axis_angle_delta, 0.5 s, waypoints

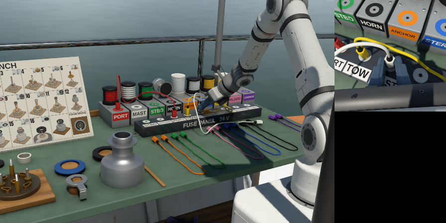R 725 -82 920, 64 30 -70, 42 -91 -1, 16. Camera -517 771 1429, 82 -46 -34, -48 -88 3

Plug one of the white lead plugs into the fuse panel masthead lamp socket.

position: 0.1 0.0 -2.1; rotation: -0.76 0.63 0.13 0.2; gripper: 0.0
